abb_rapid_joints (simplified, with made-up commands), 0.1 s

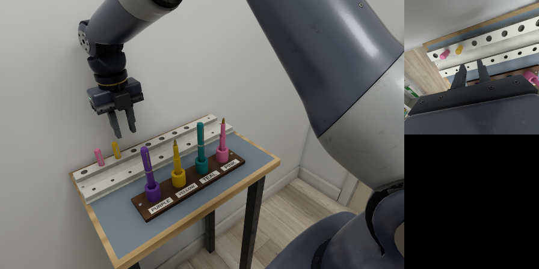R joints -10 54 62 0 64 10, 615 101 95, -1 0 -100, 0 -100 0, 28. Torso joints 517. Base. Camera 81 258 434, 66 -49 -57, -61 -79 -3
MoveAbsJ [-10.3,53.7,62.5,-0.1,64.1,10.5], v10, fine, tool0;
g_MoveTo 27.9;
Set_torso [517.4];
Set_base [0.0,0.0,0.0];

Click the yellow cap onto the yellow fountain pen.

MoveAbsJ [-11.6,58.8,55.9,0.0,65.3,11.8], v300, fine, tool0;
Set_base [0.1,0.1,0.0];
